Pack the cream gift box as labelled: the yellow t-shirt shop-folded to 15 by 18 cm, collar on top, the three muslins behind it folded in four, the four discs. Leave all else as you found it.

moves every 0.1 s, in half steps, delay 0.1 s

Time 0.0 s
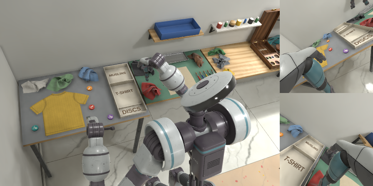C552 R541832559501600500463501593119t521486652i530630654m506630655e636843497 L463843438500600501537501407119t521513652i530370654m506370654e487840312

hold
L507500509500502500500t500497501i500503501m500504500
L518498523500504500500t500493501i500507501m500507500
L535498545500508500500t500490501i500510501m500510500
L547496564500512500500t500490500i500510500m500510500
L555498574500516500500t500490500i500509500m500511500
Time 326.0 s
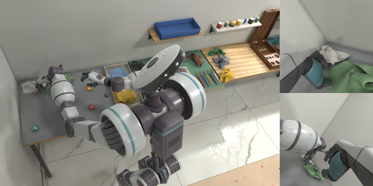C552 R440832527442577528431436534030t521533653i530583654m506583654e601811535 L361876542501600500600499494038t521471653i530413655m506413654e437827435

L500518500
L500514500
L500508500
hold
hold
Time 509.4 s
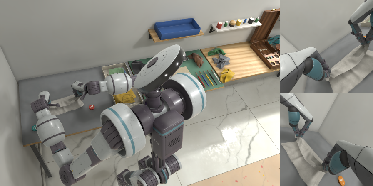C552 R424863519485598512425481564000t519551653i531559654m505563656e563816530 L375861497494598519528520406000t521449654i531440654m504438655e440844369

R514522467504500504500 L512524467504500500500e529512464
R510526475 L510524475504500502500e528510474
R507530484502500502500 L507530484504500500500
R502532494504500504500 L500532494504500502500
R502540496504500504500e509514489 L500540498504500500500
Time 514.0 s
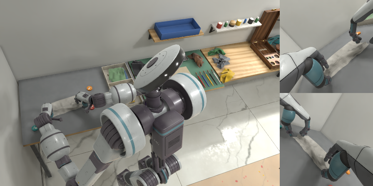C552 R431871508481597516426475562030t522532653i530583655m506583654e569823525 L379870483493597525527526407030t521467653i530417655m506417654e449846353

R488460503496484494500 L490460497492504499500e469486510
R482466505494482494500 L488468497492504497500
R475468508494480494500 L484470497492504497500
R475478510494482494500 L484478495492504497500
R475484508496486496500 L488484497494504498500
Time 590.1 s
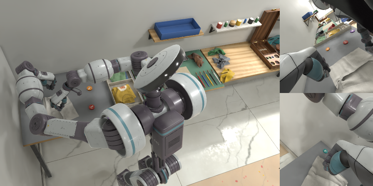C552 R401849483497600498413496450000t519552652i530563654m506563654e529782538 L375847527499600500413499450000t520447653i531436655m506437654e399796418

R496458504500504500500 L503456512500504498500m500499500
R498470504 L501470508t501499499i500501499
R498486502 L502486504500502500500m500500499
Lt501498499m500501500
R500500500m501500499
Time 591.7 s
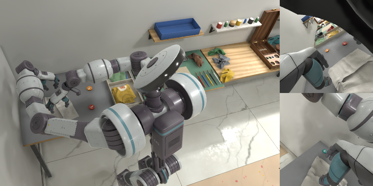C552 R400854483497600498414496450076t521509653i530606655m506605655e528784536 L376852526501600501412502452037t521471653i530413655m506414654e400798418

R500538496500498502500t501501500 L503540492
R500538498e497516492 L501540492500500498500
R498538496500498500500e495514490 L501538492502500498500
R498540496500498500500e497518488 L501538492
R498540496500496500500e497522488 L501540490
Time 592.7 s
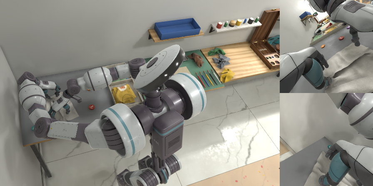C552 R399872481496600497416495446075t521510653i530606654m506606655e527794530 L377870522504600503413505451036t522471653i530414655m506414654e404804417

L500508498
hold
hold
hold
R500504500 L500504500
R500508500 L500508500
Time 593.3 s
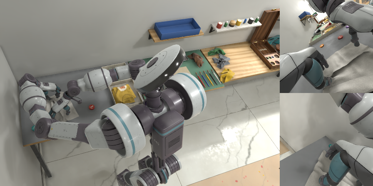C552 R399874481496600497416495446075t521510653i530606654m506606655e527795530 L377872522504600503413505451036t522471653i530414655m506414654e404805417

R500516500 L500516500
R500518500 L500518500
R500520500 L500520500
R500518502 L500520500
R500518500 L500518500
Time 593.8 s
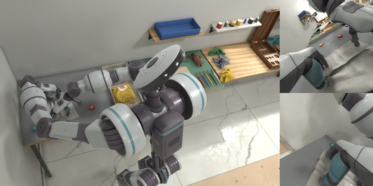C552 R399878481496600497416495446075t521510653i530606654m506606655e527797528 L377876522504600503413505451036t522471653i530414655m506414654e405806418

R500512500 L500512500
R500508500
Lt499500500
L500506500
hold
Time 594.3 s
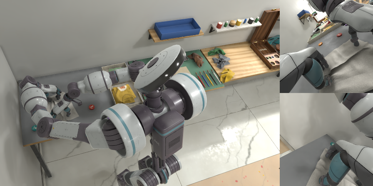C552 R399879481496600498416496446075t521510653i530606654m506606655e527797528 L377877522504600503413504451036t521470653i530414655m506414654e406806419

hold
Rt500505500i500495500m500496499 Lt500498500i500505499m500503500
Rt500506500i500494500m500495499 Lt500496500i500507499m500505500
R500506500498500502500i500494500m500495500 Li500506500m500505500
Rt500506500i500495500m500495500 Lt500496500i500504500m500505500
Ri500495500m500495500 Lt500496500i500504500m500505500
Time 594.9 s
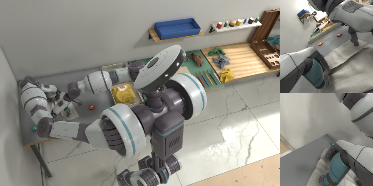C552 R400879481497600498416496446067t521512653i530599654m506600654e527797528 L377877522503600502413504451028t521468653i530421655m506420654e405806419

Rt501506500i500495500m500495500 Lt500496500i500505500m500505500
Rt501506500i500496500m500495500 Lt500495500i500504500m500505500
Ri500496500m500496500 Lt500495500i500505500m500505500
Rt501506500i500496500m500496500 Lt500494500i500505500m500505500
Rt500506500i500496500m500496500 Lt500494500i500505500m500505500
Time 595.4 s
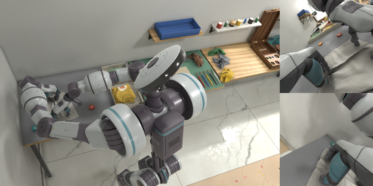C552 R400879481497600497416496446057t521514653i530592654m506592654e527797528 L377877522503600502413504451016t521464654i530428655m506428655e405806419

Rt500506500i500496500m500496500 Lt500494500i500505500m500505500
Rt500506500i500496500m500496500 Lt500493500i500505500m500505500
Rt500506500i500496500m500496500 Lt500493500i500505500m500505500
Rt501506500i500496500m500496500 Lt500492500i500506500m500506500
Rt501506500i500496500m500496500 Lt500492499i500506499m500506499
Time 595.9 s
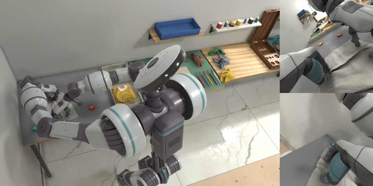C552 R400879481496600497416496446046t521519653i530585654m506585654e527797528 L377877522503600503413504451000t521456654i530436655m506436655e405806419

Rt500506500i500496500m500496500 Lt500491499
Rt500506500i500497500m500496500 Lt500491499m500502500
Rt500506500i500496500m500496500 Lt501491497i499505498m500502499
Rt500506500m500496500 Lt502479492i499514494m501506497
Rt500507500i500496500m500496500 Lt504468487i498522491m501510495
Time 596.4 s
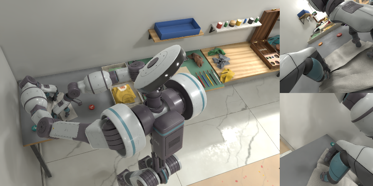C552 R400879481496600497416495446036t521523653i530580654m506579654e527797528 L377877522504600503413504451000t521454654i530437655m506440654e405806419

Ri500496500m500496500 Lt504465485i498524489m501510495
Rt500507500i500496500m500496500
Rt500507500i500496500m500496500
Rt501507500i500496500m500496500
Rt501507500i500496500m500496500
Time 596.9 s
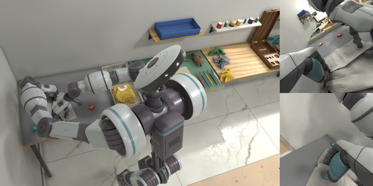C552 R400879481496600497416495446022t521530654i530573654m506572654e527797528 L377877522504600503413505451000t521453654i530437655m506443653e405806419

Rt500508500i500496500m500496500
Rt500508499i500496500m500495500
Rt500508499i500496500m500495500
Rt500507500i500496500m500495500
Ri500495500m500495500
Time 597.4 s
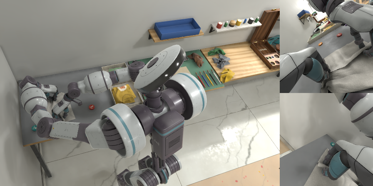C552 R399879481496600497416495446007t521539653i530567655m506566654e527798528 L377877522504600503413505451000t521453654i530437655m506443653e405806419

Rt500505500i500495500m500495500
Rt500507500i500495500m500496500
Rt500507500i500496500
Rt500507500
Rt500508499
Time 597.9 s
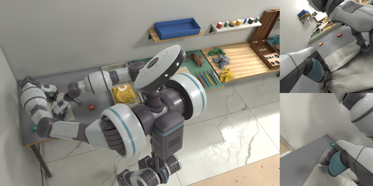C552 R399879481496600497416495446000t521544654i530562655m506561655e527798528 L377877522504600503413505451000t521453654i530437655m506443653e405806419

Rt501509497i499495498m500498499
Rt502522493i499487495m500494497
Rt504533487i498480491m501490494
Rt504537485i498478490m501490494
hold
hold
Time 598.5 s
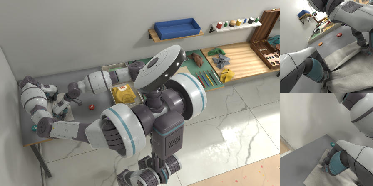C552 R399879481496600497416495446000t520546654i531560654m505560654e527798528 L377877522504600503413505451000t521453654i530437655m506443653e405806419

Rt505535485
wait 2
R500498500 L500496500500498498500
R500488500500502498500 L500486500
R500472500e497478512 L500472502500496500500e487490485
R500458500502504498500 L500460502
R502454500 L500456500
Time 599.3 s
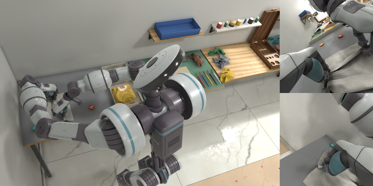C552 R399873481497600498415496448000t520546654i531560654m505560654e527794530 L376871522504600503414505449000t521452654i530437655m506443653e403804416

R502456500 L502458500
R502458502 L502458502
R500454504498502500500 L500456504
R500456502 L502458504
R500456502e499474514 L502458504
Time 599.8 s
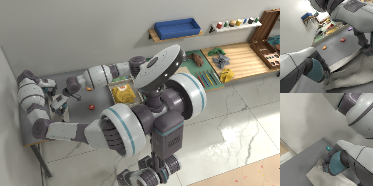C552 R400863482497600498414496449000t520546654i531560654m505560654e528789533 L377861523504600503414505449000t521452654i530437655m506443653e401802414

R500456502 L502456504
R502456504 L500456504
R502458502 L500456504
R500454504 L500456504
R500456502 L502456504
